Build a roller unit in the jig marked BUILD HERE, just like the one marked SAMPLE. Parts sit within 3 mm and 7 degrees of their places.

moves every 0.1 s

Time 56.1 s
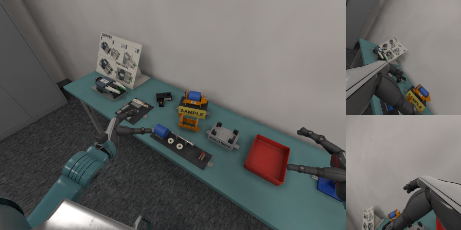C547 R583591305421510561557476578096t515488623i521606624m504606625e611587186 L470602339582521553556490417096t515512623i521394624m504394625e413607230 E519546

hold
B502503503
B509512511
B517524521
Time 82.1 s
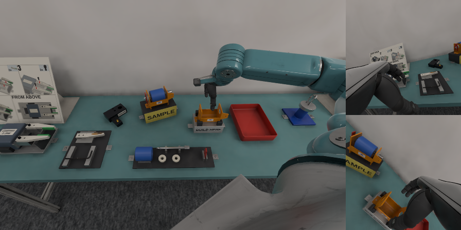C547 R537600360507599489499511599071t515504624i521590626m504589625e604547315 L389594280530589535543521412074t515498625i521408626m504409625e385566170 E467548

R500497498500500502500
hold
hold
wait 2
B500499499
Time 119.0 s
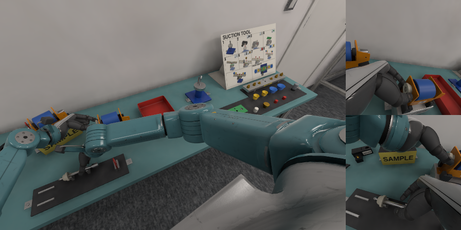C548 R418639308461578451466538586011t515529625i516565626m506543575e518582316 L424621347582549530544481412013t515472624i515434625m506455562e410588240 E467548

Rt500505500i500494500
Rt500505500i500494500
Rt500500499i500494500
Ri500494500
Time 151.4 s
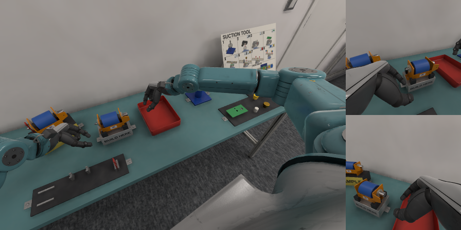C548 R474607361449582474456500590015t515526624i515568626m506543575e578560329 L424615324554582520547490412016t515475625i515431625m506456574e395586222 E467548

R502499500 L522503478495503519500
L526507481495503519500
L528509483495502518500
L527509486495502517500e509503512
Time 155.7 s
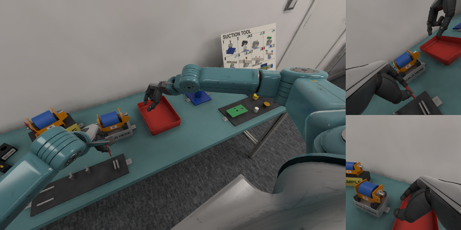C548 R473607362448582475456500590015t515526624i515568626m506543575e577561329 L439614322516598508543500410003t515466624i516440626m506456566e400585238 E467548

L477472536
L476475538
L476480537m500499499
L477484535
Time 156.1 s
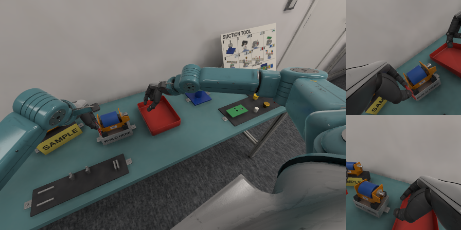C548 R474607361449582474456500590015t515526624i515568626m506543575e579560328 L430603336516598507544499410003t515466624i515440626m506456564e404575246 E467548

L480491530
L485497523
L490501515
L494502509
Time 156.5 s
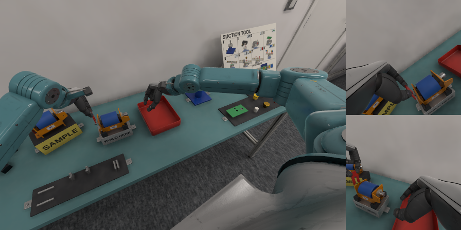C548 R474607361449582474456500590015t515526624i515568626m506543575e579560328 L424601346516598507544499410003t515466624i515440626m507455563e406570252 E467548

hold
L499501501500499500500
hold
hold
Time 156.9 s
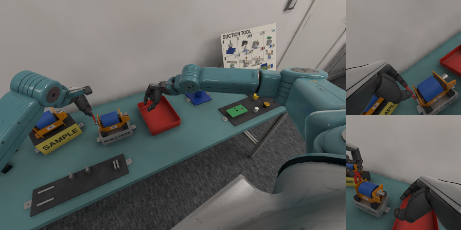C548 R473607362448582475456500590015t515526624i515568626m506543575e577561329 L422602349516598507544499410003t515466624i515440626m507455563e405570254 E467548

L500500500501500500500
L500501499502500500500
L499502499502500500500
L499503499503501501500
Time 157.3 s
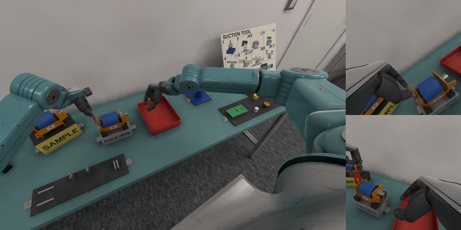C548 R474607361448582474456500590015t515526624i515568626m506543575e579560328 L423602347516598509545501411003t515466624i515440626m507455563e406570251 E467548

L500505499e496502495
L500507499502500500500
L500506500
L500507500
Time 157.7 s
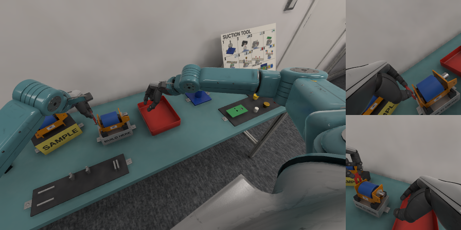C548 R473607362448582475456500590015t515526624i515568626m506543575e577561329 L421605349516598512544504410003t515466624i515440626m507455563e404572252 E467548

L500505500
L500503500
hold
hold
hold
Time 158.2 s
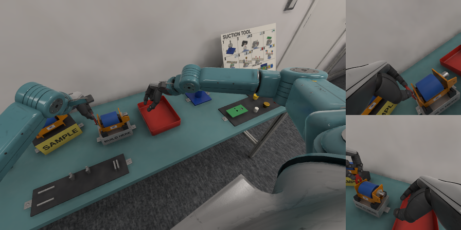C548 R473607362448582475456500590015t515526624i515568626m506543575e577561329 L421606349516598512544504410003t515466624i515440626m507455563e404573251 E467548

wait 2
L500501500
hold
L501501501
L501501501499501500500
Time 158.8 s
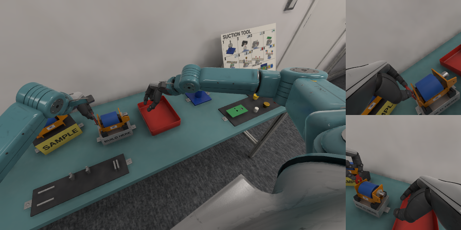C548 R473607362448582475456500590015t515526624i515568626m506543575e577561329 L422606349516598512543504410003t515466624i515440626m507455563e404573252 E467548

L500502500
L500504500
L500507500
L500508500
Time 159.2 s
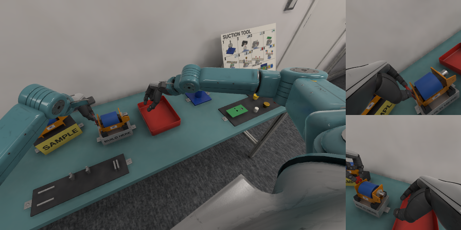C548 R473607362448582475456500590015t515526624i515568626m506543575e577561329 L422608349516598511543503410003t515466624i515440626m507455563e405573252 E467548

L500509500
L500510500499500500500
L500510500
L500509501
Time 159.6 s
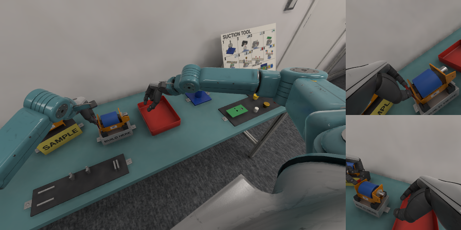C548 R473607362448582475456500590015t515526624i515568626m506543575e577561329 L421613349516598510543502410003t515466624i515440626m507455563e405575251 E467548

L501506500
L500503500
hold
L500501500
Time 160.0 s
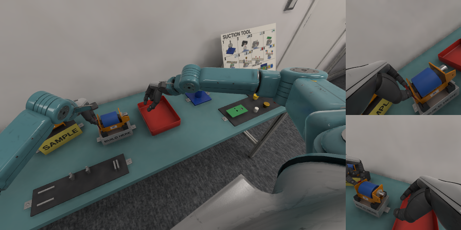C548 R473607362448582475456500590015t515526624i515568626m506543575e577561329 L422614349516598510543502410003t515466624i515440626m507455563e406575251 E467548

hold
hold
Lt501495499i501506499
Lt500501500i500501500
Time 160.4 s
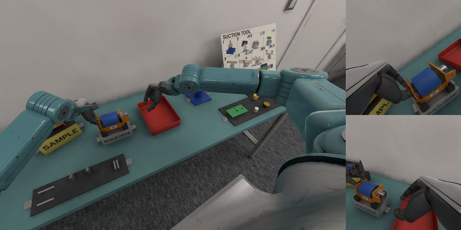C548 R473607362448582475456500590015t515526624i515568626m506543575e577561329 L422614349516598510543502410004t515466624i515439626m507455563e406575251 E467548

Li500499500
Lt500501500i500498500
Lt500502500i500498500
Lt500503500i500497500
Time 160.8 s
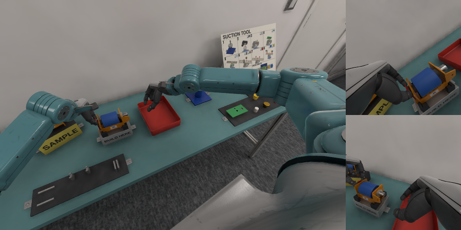C548 R473608362448582475456500590015t515526624i515568626m506543575e577561329 L422614349516598510543502410008t515468625i516437626m507455563e406575251 E467548

Lt500505500i500496500m500502503
Lm500501504
Lm500501508
hold
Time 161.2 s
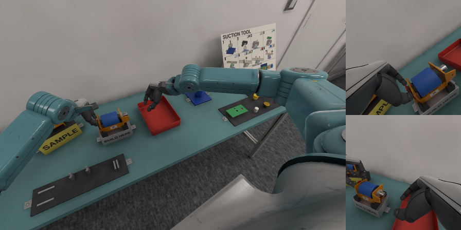C548 R473607362448582475456500590015t515526624i515568626m506543575e577561329 L422614349516598510543502410013t515473625i516433626m507456568e406575251 E467548

Li500500499m500499504
Lm500500502
Lm500500502
hold
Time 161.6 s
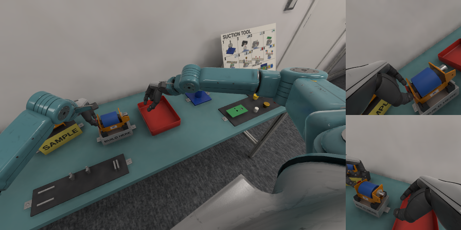C548 R473607362448582475456500590015t515526624i515568626m506543575e577561329 L422614349516598510543502410013t515473625i516433625m507457573e406575251 E467548

Lm500500502
hold
hold
hold
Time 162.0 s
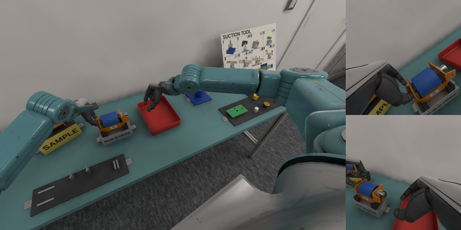C548 R473607362448582475456500590015t515526624i515568626m506543575e577561329 L422614349516598510543502410013t515473625i516433625m507457574e406575251 E467548

hold
hold
L499500499
L497500499
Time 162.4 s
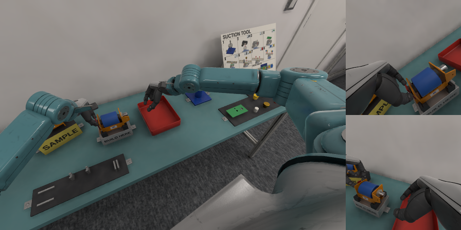C548 R474607361448582474456500590015t515526624i515568626m506543575e579560328 L423614347516598510543502410013t515473625i516433625m507457574e408575249 E467548

L495498498
L492494496
L491489493500500498500
L490485488501500496500
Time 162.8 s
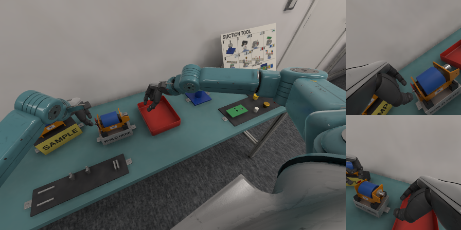C548 R474607361448582474456500590015t515526624i515568626m506543575e579560328 L420610345518598510543502410013t515473625i516433625m507457574e405575247 E467548

L491481482503500493500
L493479474504499490500
L495480471505500487500
L496482470505500486500e479506467
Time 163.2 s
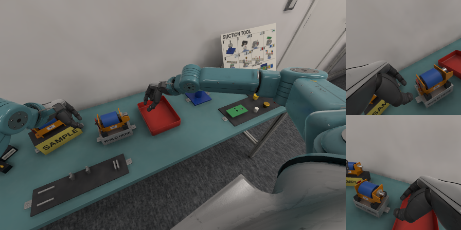C548 R473607362448582475456500590015t515526624i515568626m506543575e577561329 L416602336532593517544501410013t515473625i516433625m507457574e395577239 E467548

L497485475504500488500
L499490482503500491500
L500494490502500495500
L500497496501500498500
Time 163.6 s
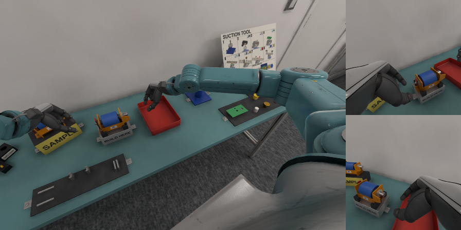C548 R473607362448582475456500590015t515526624i515568626m506543575e577561329 L416597329542588521544501410013t515473625i516433625m507457574e390579230 E467548

hold
hold
hold
hold
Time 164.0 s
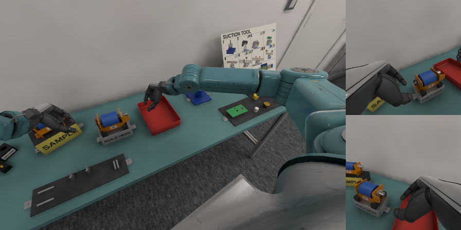C548 R473607362448582475456500590015t515526624i515568626m506543575e577560329 L416597329542588521544500410013t515473625i516433625m507457574e390579229 E467548

hold
hold
hold
hold
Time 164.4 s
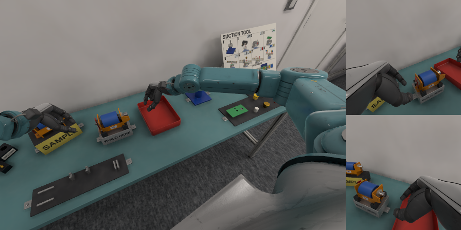C548 R473607362448582475456500590015t515526624i515568626m506543575e577561329 L416598329542588521544500410013t515473625i516433625m507457574e390579229 E467548

hold
hold
hold
hold
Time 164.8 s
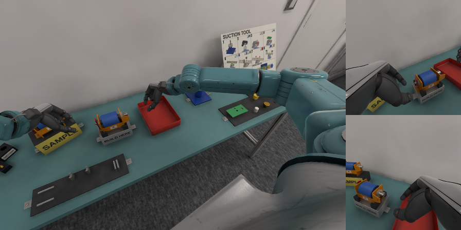C548 R473607362448582475456500590015t515526624i515568626m506543575e577561329 L416598329542588521544500410013t515473625i516433625m507457574e390579229 E467548

hold
hold
hold
hold
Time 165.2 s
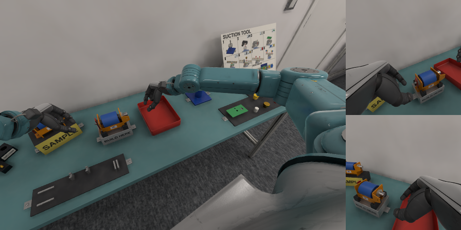C548 R473607362448582475456500590015t515526624i515568626m506543575e577561329 L416598329542588521544500410013t515473625i516433625m507457574e390579229 E467548

hold
hold
hold
hold
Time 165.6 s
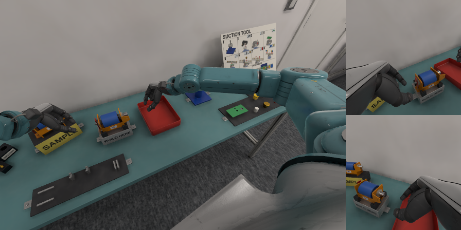C548 R473607362448582475456500590015t515526624i515568626m506543575e577561329 L416598329542588521544500410013t515473625i516433625m507457574e390579229 E467548

done
